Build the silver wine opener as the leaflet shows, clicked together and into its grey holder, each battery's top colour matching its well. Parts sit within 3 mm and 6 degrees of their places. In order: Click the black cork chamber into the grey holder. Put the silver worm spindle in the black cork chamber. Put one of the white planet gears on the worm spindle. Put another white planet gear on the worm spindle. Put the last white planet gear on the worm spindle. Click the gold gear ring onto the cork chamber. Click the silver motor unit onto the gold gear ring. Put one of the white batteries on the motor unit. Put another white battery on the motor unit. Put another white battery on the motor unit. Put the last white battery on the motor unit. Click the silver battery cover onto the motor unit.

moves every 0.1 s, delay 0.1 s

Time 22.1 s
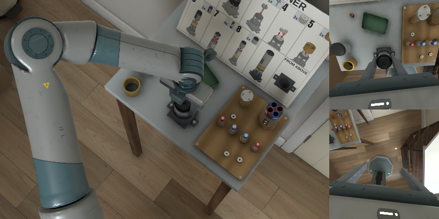C570 R558732244500600500551500414128e602680173 L508798358500600500583500444051e432693351

hold
hold
hold
L500496498500500500515
L500497498
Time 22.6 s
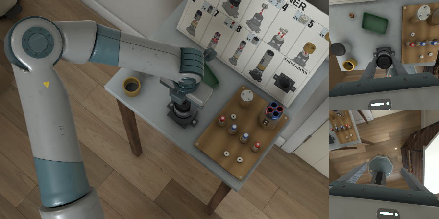C570 R558731244500600500551500414128e602680173 L508798358500600500583500444051e431693351

hold
hold
hold
hold
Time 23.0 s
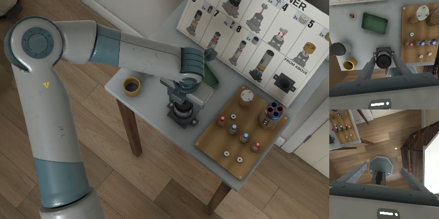C570 R558731244500600500551500414128e602680173 L508797358500600500583500444066e431693350

hold
hold
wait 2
L499487499
L500474499
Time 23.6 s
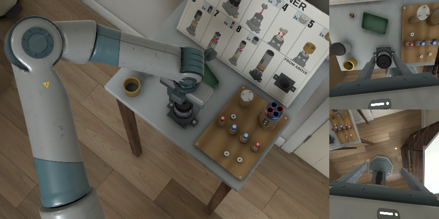C570 R558731244500600500551500414128e602680173 L508797358500600500583500444066e431693351

L501459499
L504450499
L513449500500501500500
L526453502500502501488
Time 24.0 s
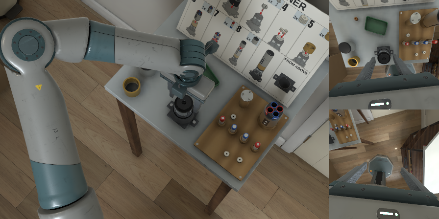C570 R558731244500600500551500414128e602680173 L509786358500600500583500444066e429690348

L542463505500503501500
L555472507500504501500
L563482509500504500500
L567489509500504499500
